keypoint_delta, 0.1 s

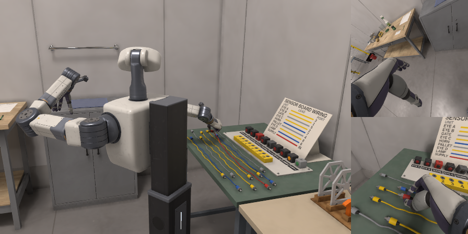R 240 648 1858, -14 84 52, 96 -2 29, 3, tips 16 35 124, 16 60 126, 6 45 64, -10 41 57, -22 41 52. L -591 431 1555, 0 100 0, 80 0 -59, 96, tips 15 12 123, 21 -106 124, 4 -106 125, -13 -107 122, -28 -104 102. Base. Camera 710, 0 29 96, 100 0 0

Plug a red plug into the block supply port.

R504451491516517471507516469t501508498i501491497m500500499r499501500l500500500 L500500500 B500500500
